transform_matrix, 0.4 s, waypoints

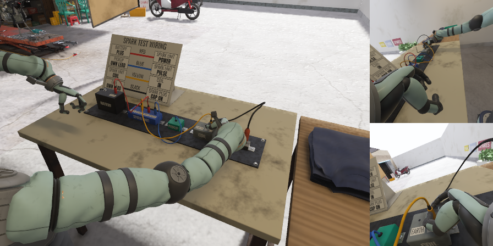R 748 -211 61, 8 89 -45, 99 -14 -9, 0, tips 15 30 88, 16 47 91, 6 38 53. L 420 168 121, -32 -41 -85, -78 62 -1, 16, tips 14 -19 91, 14 -60 92, 5 -37 62. Base. Camera 101 -575 572, 66 49 -57, 60 -80 1
right matrix: 0.145 0.986 0.084 0.748 0.434 -0.140 0.890 -0.211 0.889 -0.093 -0.448 0.061; gripper: 0.000; thumb: 0.015 0.030 0.088; index: 0.016 0.047 0.091; middle: 0.006 0.038 0.053
left matrix: -0.533 -0.784 -0.318 0.420 -0.668 0.621 -0.410 0.168 0.519 -0.006 -0.855 0.121; gripper: 0.016; thumb: 0.014 -0.019 0.091; index: 0.014 -0.060 0.092; middle: 0.005 -0.037 0.062
base: 0.000 0.000 0.000

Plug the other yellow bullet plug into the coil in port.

right matrix: 0.152 0.985 0.083 0.748 0.433 -0.142 0.890 -0.213 0.888 -0.099 -0.448 0.058; thumb: 0.017 0.044 0.080; index: 0.019 0.032 0.080; middle: 0.006 0.038 0.052
left matrix: -0.533 -0.784 -0.319 0.421 -0.668 0.621 -0.409 0.167 0.519 -0.005 -0.855 0.121; gripper: 0.017; middle: 0.005 -0.036 0.063
